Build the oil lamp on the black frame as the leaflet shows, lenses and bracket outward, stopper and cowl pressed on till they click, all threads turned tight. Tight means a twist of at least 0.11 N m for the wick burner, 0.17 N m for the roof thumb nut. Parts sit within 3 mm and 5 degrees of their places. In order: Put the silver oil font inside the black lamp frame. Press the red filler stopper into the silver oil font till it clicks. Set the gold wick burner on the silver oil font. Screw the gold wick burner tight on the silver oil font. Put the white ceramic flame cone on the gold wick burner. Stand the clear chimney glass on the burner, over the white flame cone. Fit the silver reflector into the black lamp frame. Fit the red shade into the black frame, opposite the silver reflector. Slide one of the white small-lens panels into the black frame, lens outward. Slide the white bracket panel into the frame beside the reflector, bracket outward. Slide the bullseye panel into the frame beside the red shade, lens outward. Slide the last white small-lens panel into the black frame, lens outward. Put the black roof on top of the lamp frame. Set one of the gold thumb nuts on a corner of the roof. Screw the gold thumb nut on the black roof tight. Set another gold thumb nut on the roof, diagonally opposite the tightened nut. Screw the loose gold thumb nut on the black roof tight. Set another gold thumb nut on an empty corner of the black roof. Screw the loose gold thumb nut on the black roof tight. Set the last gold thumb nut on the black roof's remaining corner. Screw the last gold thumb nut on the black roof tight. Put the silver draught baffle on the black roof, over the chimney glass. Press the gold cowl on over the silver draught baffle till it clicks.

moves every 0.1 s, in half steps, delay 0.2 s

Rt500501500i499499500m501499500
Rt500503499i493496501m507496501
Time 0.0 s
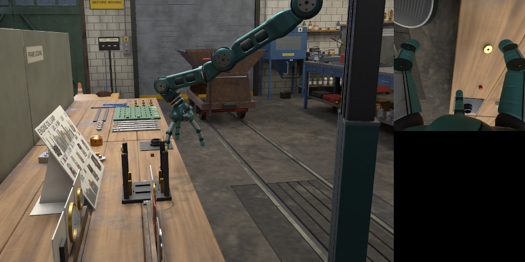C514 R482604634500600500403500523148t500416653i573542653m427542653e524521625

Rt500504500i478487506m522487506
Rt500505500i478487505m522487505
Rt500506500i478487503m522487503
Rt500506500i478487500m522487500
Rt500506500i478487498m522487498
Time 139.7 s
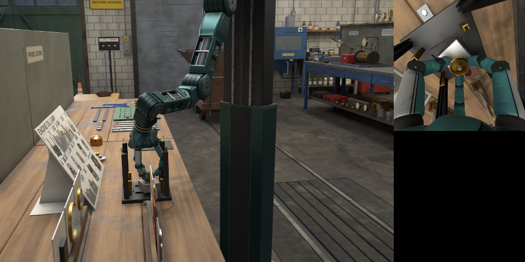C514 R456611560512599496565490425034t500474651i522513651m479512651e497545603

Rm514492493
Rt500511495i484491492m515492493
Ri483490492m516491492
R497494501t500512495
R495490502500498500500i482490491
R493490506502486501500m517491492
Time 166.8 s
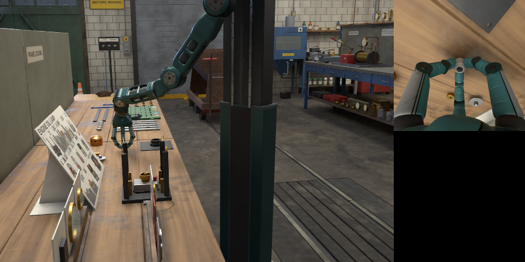C514 R414619686500600501524501403017t500484652i515509652m485509652e480545650

R570476393498478499500
R570476391499476497500
R568476390499472497500
R568474392498470499500
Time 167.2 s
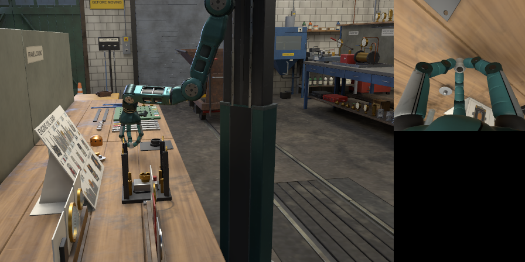C514 R429613663500600501539502408017t500484652i515509652m485509652e502554640

R568472392498466499500
R562470390497460497500
R557468387497456497500
R548468383498454499500
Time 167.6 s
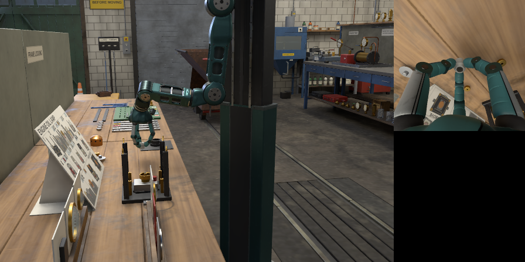C514 R444607640500600502562501421017t500484652i515509652m485509652e519556638

R536468380498450499500
R524466377497450497500
R512466374497452497500
R504470373496454498500
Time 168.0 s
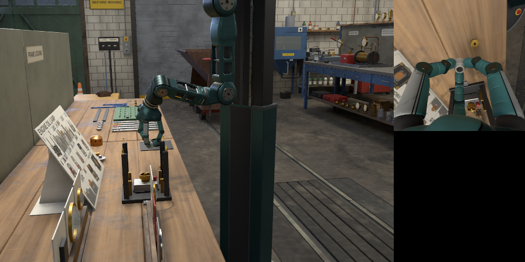C514 R452600618499600502583502445017t500484652i515509652m485509652e522556640

R498472372498456499500
R497472369498460499500
R497472369498464499500
R497482378498470499500
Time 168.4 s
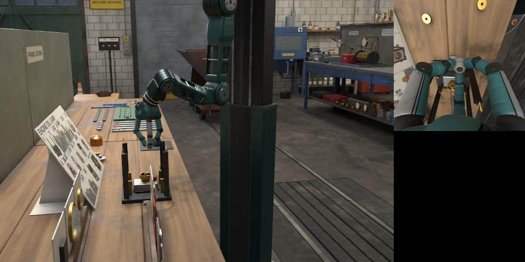C514 R453594591499600501597501475017t500484652i515509652m485509652e512555630

R499500394498476499500
R500522421498482499500
R502548457498490499500
R502556486
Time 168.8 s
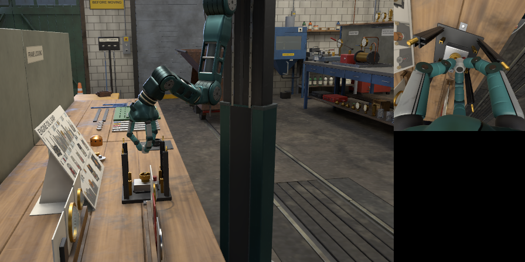C514 R453592566500600502600500496017t500484652i515509652m485509652e506551617

R500534500
hold
R500500500498500499500
hold
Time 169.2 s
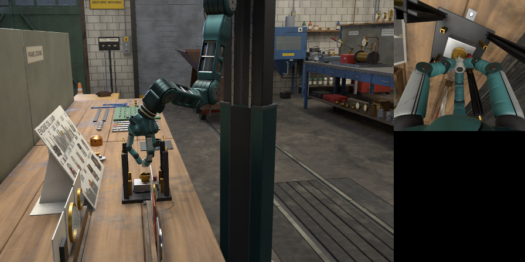C514 R454601562500600501600500499017t500484652i515509652m485509652e506552617

hold
R497512501499500502500
R497522501
R499522502
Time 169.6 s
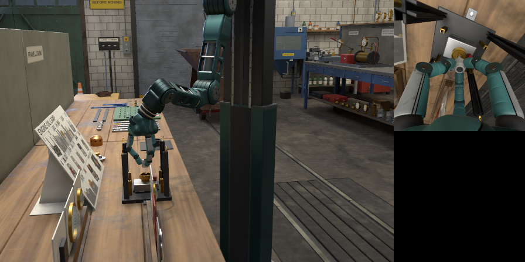C514 R453601562500600500600500499017t500484652i515509652m485509652e506552617

R498518499
R500518500
R500516500
R500510500
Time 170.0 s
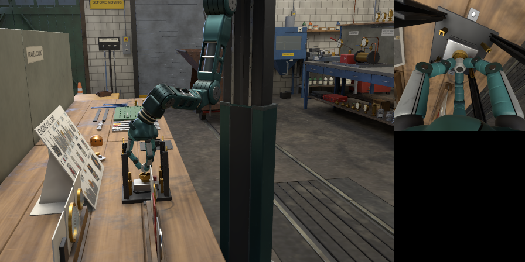C514 R453606562500600500600500499017t500484652i515509652m485509652e506552617

R500504500
R500500500
hold
R500500500
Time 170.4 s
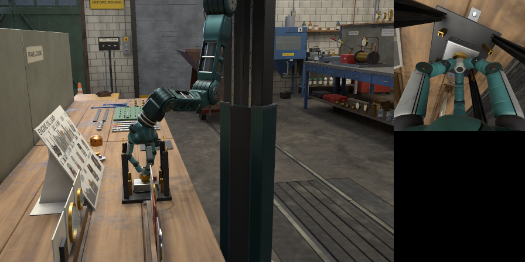C514 R453608562500600500600500499017t500484652i515509652m485509652e507552617

R500508500
R500514500
R500510500
R500504500
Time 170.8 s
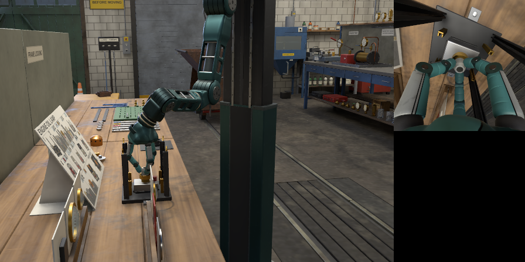C514 R453609562500600500600500499017t500484652i515509652m485509652e507552618

hold
Rt500511495m516493492
Rt500508496i488493493m512494494
R500502500t500503499i496497498m504498498
Rt500499500i501500500m499500500
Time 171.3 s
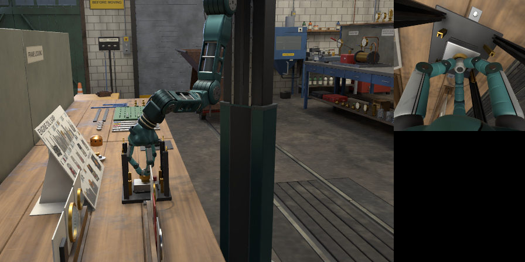C514 R453609562499600500600501499017t500484652i515509652m485509652e507552618

Rm499501500
Rt500498500i501501500m498501500
Rt500498500i502501500m498501500
Rt500496499i504502500m496503500
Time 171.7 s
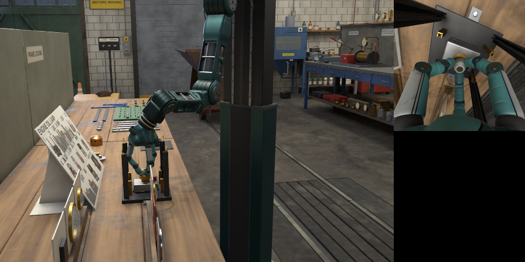C514 R453609562500600500600500499021t500481652i516509652m484509651e507552618

Rt500497500i505503501m495503501
Ri505503501m495503501
Ri505503501m496503501
Ri505503501m498501501
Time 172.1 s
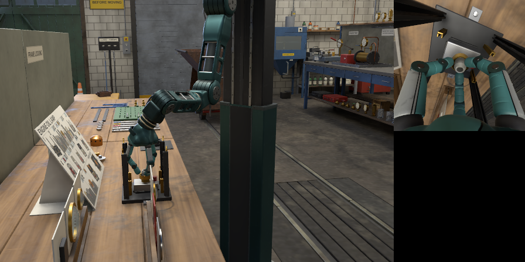C514 R453609562500600500600500499026t500478652i518510651m480511652e507552617

Rm501499500
Ri505503502
hold
R500494500t500497500i508504502m498501500
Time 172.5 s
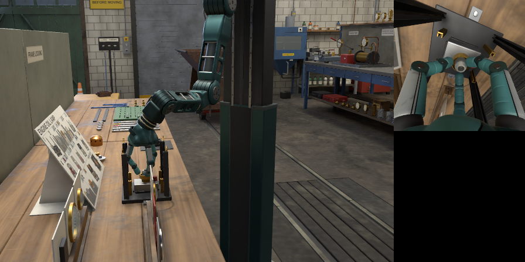C514 R453609562500600500600500499028t500478652i519511651m480512652e507552617

R500464500t500492500i513507502m494503500
R500428500t500492500i508504500
R500398500i502501499
R500382500i498499499m498501500
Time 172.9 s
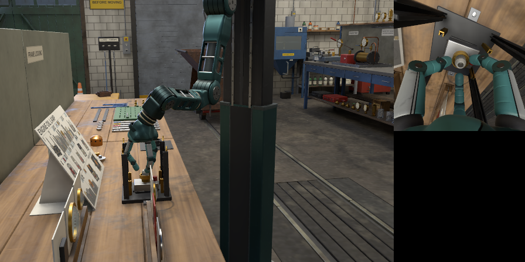C514 R453601562500600500600500499044t500471652i529517653m476514652e506552617

R498378499
R491386496500506500500i498499500
R464418488500524500500
R436452480500544500500
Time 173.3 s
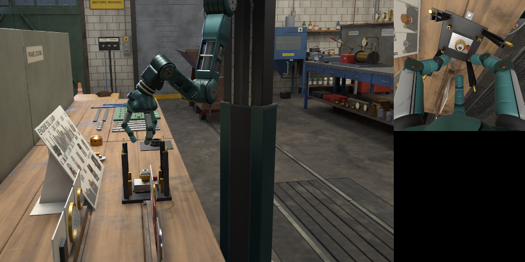C514 R452576562499600499600501497045t500470652i528516652m474515652e502549611

R411472474500566500500
R394482473497580501500
R390486473490584507500
R391486474484586511500
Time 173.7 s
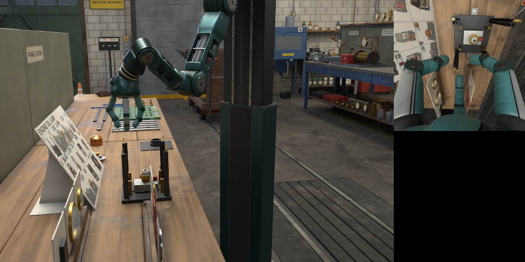C514 R435568556499600499588501453044t500470652i527515652m474515652e488537597

R396486478479584513500
R405486482475582513500
R415488490474582510500
R422488498472584509500
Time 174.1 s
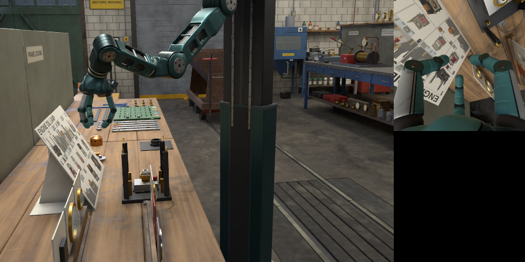C514 R409565550485598487535493407044t500470652i527515652m474515652e472520588

R434488506471584507500
R442488512468582503500
R451486516466582502500
R457486518467582501500
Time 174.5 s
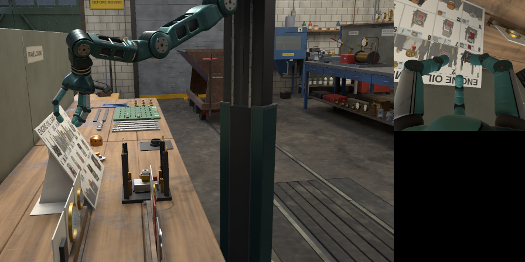C514 R395562551471593479475471408044t500470652i527515652m474515652e460504588

R461486520466580498500
R462486520465580495500
R469486526467580490500
R477486531470580484500
